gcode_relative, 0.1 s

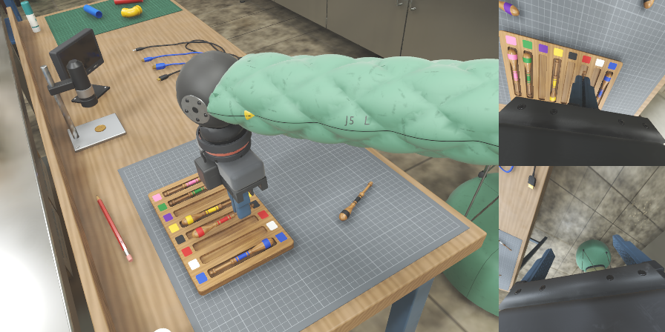R 725 13 223, 0 0 -100, 0 -100 0, 110. L 717 681 49, -4 -4 -100, -72 70 0, 2. Camera 549 1073 501, 26 -71 -66, -96 -27 -9

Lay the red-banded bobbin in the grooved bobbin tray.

T1 G91 G1 X-0.3 Y-0.4 Z0.3
T2 G91 G1 X0.1 Y-0.6 Z-0.1 A-0.4 B-0.1 C-0.2 S0.1
